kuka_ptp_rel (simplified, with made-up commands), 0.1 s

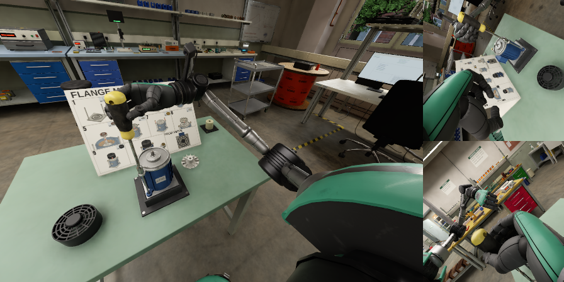R joints 55 37 -28 95 131 -73 24, 441 -48 345, -71 69 -12, 68 72 8, 25, tips 15 26 124, 22 66 126, 4 65 125, -13 62 121, -27 61 109. L joints 88 62 -53 96 113 -83 -67, 520 231 306, 38 -5 -93, 10 100 -1, 7, tips 17 -31 107, 18 -63 108, 7 -43 74, -10 -40 66, -22 -39 60. Torso joints 230. Base. Head -33 32. Camera 137 -49 492, 62 -47 -63, -55 -83 8

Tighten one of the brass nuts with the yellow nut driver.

R: PTP_REL {A1 -0.61, A2 1.33, A3 -0.09, A4 1.49, A5 0.02, A6 2.11, A7 0.25}
R: GRIP(9.8)
R: SET_index({index_x -0.2, index_y -1.0, index_z -1.2})
L: PTP_REL {A1 0.02, A2 -0.03, A3 0.00, A4 -0.07, A5 0.00, A6 -0.03, A7 -0.03}
